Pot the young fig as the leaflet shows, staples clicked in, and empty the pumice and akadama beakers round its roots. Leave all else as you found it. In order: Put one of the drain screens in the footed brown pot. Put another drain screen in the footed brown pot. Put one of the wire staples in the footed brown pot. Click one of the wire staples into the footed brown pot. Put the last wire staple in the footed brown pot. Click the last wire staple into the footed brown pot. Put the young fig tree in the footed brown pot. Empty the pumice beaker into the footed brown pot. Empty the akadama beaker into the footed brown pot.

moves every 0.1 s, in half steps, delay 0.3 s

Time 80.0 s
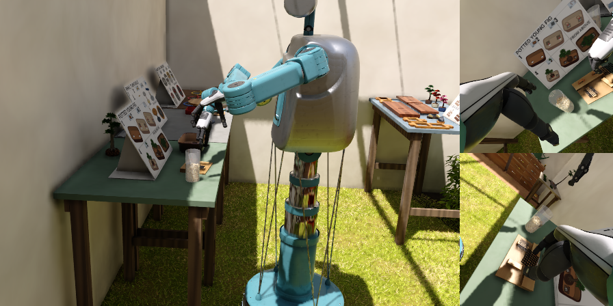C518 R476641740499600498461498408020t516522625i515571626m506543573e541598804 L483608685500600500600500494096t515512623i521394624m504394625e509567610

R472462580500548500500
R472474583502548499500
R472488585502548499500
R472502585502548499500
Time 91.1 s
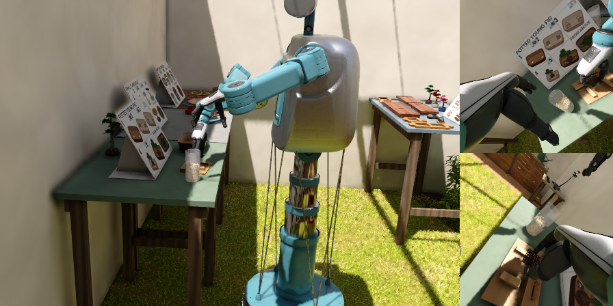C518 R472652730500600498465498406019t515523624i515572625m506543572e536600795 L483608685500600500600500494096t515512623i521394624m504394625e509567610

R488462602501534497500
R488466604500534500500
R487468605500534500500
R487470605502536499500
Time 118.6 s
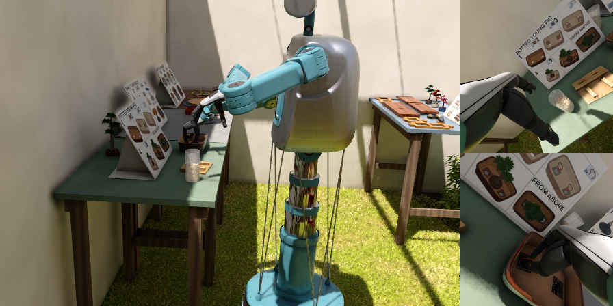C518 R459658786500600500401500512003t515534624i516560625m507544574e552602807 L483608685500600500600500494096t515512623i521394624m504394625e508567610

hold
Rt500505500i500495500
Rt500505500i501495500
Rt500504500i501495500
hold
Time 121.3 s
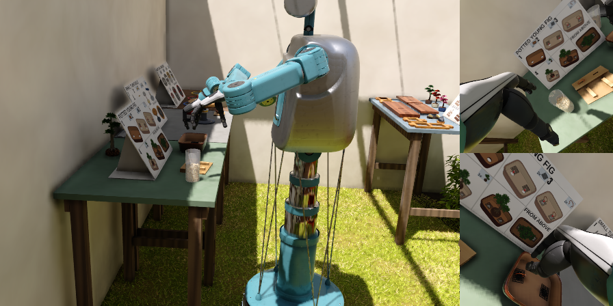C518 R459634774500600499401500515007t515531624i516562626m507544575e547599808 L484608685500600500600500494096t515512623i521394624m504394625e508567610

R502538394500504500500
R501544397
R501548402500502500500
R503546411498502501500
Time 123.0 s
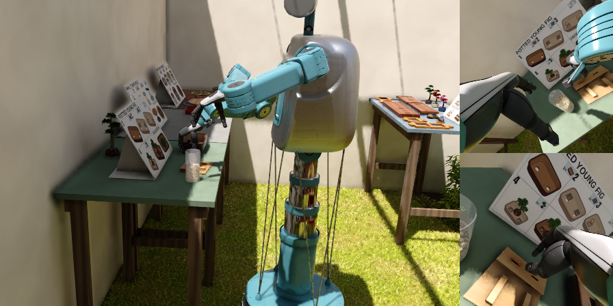C518 R460651726500600499402500519009t515530624i516564626m507544575e537607772 L484608685500600500600500494096t515512623i521394624m504394625e508567610

R500516496
R500514500
R500514500
hold
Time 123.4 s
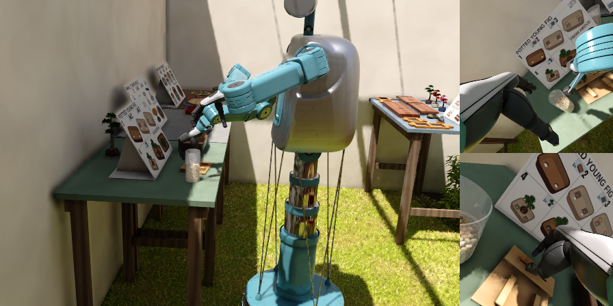C518 R459656724500600501402500519009t515530624i516564626m507544575e538608770 L483608685500600500600500494096t515512623i521394624m504394625e508567610

hold
hold
Rt500506500i500494500
hold
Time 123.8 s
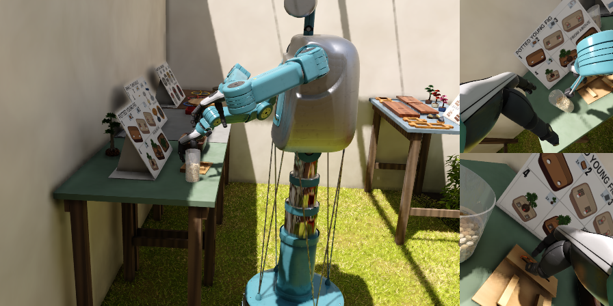C518 R459658724500600501402500519009t515530624i516564626m507544575e538608769 L483608685500600500600500494096t515512623i521394624m504394625e508567610

Ri501493500
Rt500505500i501493500
Rt500505500i501493500
Ri501494499
Rt500505500
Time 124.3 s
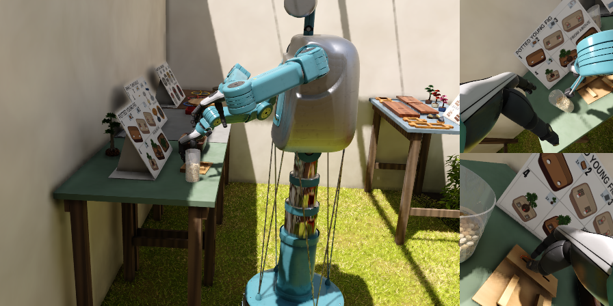C518 R459658724500600500402500519000t515536624i516558626m507544575e538608769 L483608685500600500600500494096t515512623i521394624m504394625e508567610

Rt500503499i501496499m500500499
Rt500506498i500496499m500500497
Rt500505498
Rm500500497
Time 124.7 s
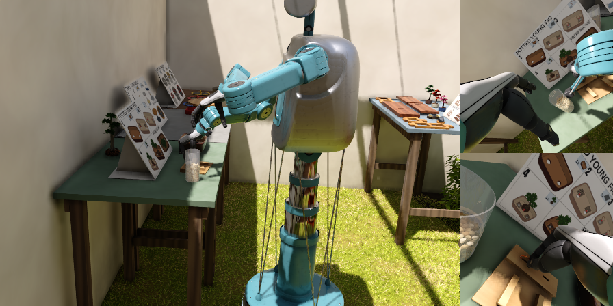C518 R459658724500600500402500519000t515538625i517551626m507544575e538608769 L483608685500600500600500494096t515512623i521394624m504394625e508567610

R500494500m500500497
R500480500
R500468500
R500464500
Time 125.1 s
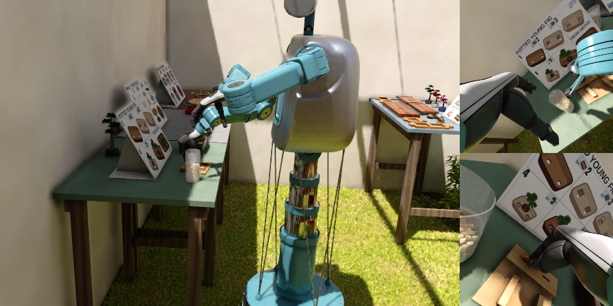C518 R459658724500600501402500519000t515538625i517551626m507544571e538608769 L483608685500600500600500494096t515512623i521394624m504394625e508567610

R498450505
R499430516
R501420538504500498500e483486533
R503426565506500499500t501505498i500497499m500500499e487486551
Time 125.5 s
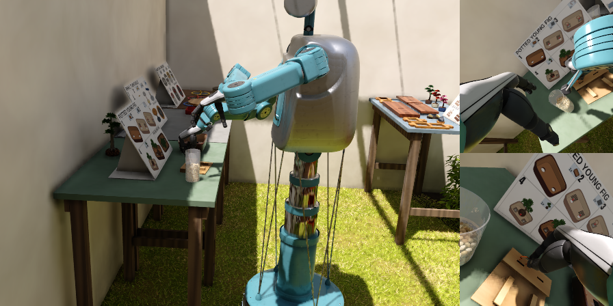C518 R460651724500600500402500519000t515538625i517551626m507544570e537607770 L484608685500600500600500494096t515512623i521394624m504394625e508567610

R501440589e498488563
R501458602504502498500e507488570
R502470608504502498500
R503478610504502498500
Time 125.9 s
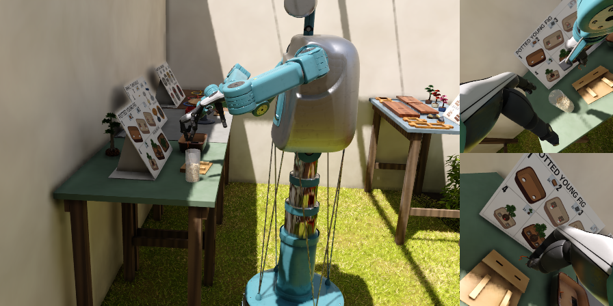C518 R460633737499600503402499519000t515539624i516552626m507544569e535605780 L483608685500600500600500494096t515512623i521394624m504394625e508567610

R502484613504500500500
R502488613504500500500
R502496613504502498500
R502500613504502498500
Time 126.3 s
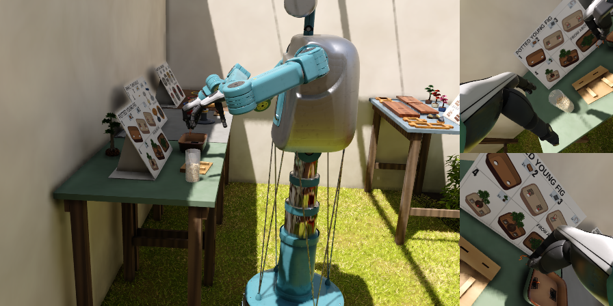C518 R460628758500600505402499520000t515539624i516552626m507544569e538603792 L483608685500600500600500494096t515512623i521394624m504394625e508567610

R503506615504502500500e536472565
R502512613504502500500
R503522610504500500500
R502532608504500500500
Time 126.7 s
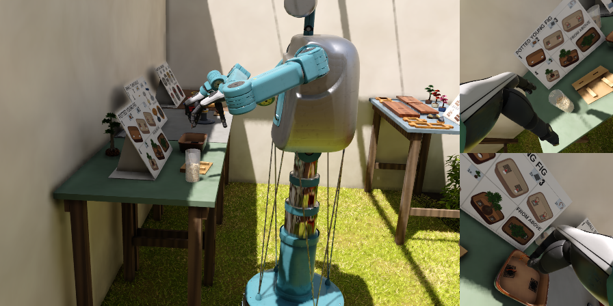C518 R461628782501600508402499520000t515539624i516552626m507544569e545599807 L483608685500600500600500494096t515512623i521394624m504394625e509567610

R501544593504502500500
R501558571506502499500
R501550544
R502526517
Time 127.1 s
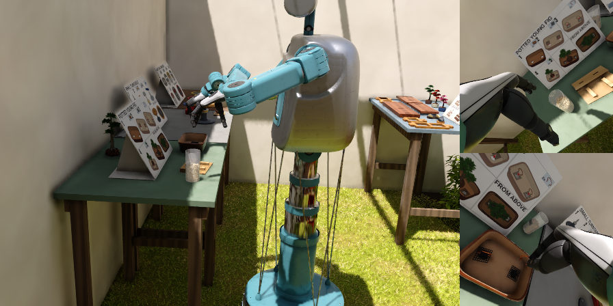C518 R461633806501599511402499521000t515539624i516552626m507544569e553593818 L484608685500600500600500494096t515512623i521394624m504394625e509567610

hold
hold
R500500500
hold
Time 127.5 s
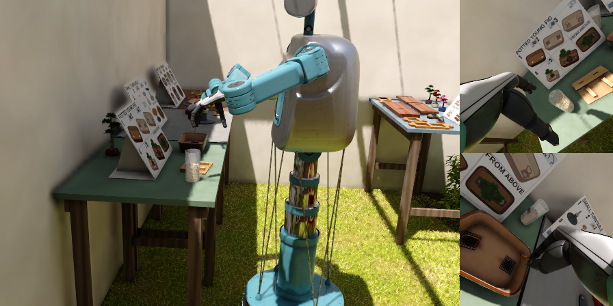C518 R462641814501599513402499521000t515539624i516552626m507544569e556593819 L484608685500600500600500494096t515512623i521394624m504394625e509567610

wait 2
R498518492506500499500
R497536486512500497500
R497542484513500496500
R497540488510500497500
R499536494505500497500
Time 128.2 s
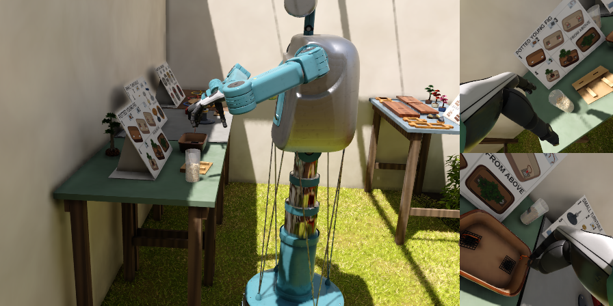C518 R462643814502599515402498521000t515539624i516552626m507544569e556594818 L484608685500600500600500494096t515512623i521394624m504394625e509567610

R502530499
R500516500
R500506500
hold
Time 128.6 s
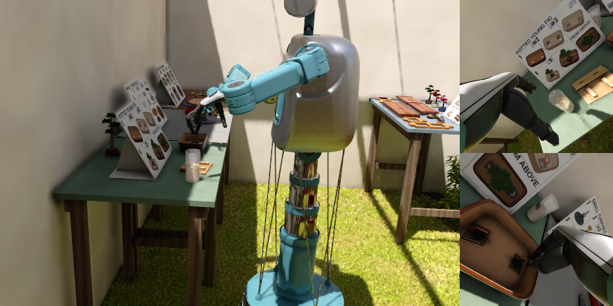C518 R461651812505597522402500521000t515539624i516552626m507544569e553598813 L483608685500600500600500494096t515512623i521394624m504394625e509567610

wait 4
R500502500500502500500
hold
R500504500
R501506502
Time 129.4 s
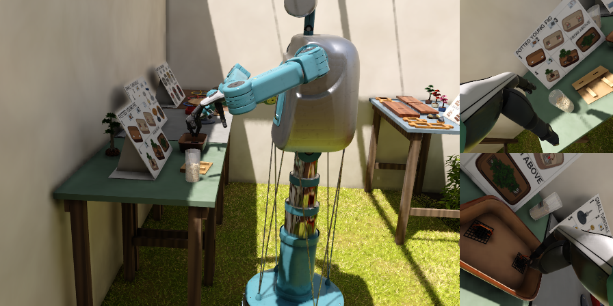C518 R461654812505597522402500521000t515539624i516552626m507544569e553598813 L483608685500600500600500494096t515512623i521394624m504394625e509567610

R501506502
R501504502499500503500
hold
R500502500500500500500
